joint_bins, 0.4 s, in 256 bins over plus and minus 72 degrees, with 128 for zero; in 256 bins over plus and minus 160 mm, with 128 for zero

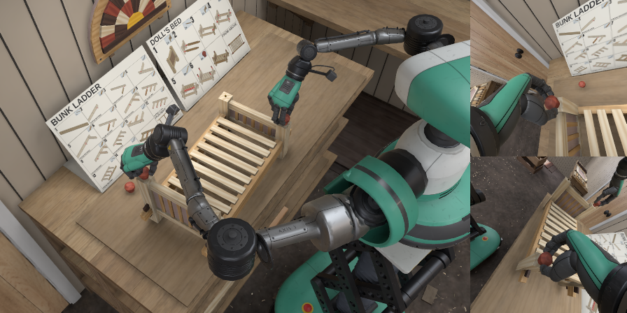R joints 86 31 -94 88 114 -59 -54, 444 9 212, 1 -1 -100, -20 98 -1, 25, tips 15 25 124, 24 65 125, 7 65 125, -10 41 57, -21 40 52. L joints 111 76 -113 96 60 -69 69, 518 478 276, 0 0 -100, -74 -67 0, 25, tips 16 -25 124, 23 -65 125, 6 -64 125, -9 -40 57, -21 -40 52. Torso joints 369. Base. Camera -172 722 1320, 44 -37 -82, -64 -77 0

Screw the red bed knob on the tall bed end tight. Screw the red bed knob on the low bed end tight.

142 137 110 155 76 157 230 28 128 128 128 128 128 128 128 128 128 128 129 127 128 128 128 124 137 133 119 168 157 40 27 128 128 128 128 129 127 128 128 128 128 127 127 128 127 127 130 128 128 128
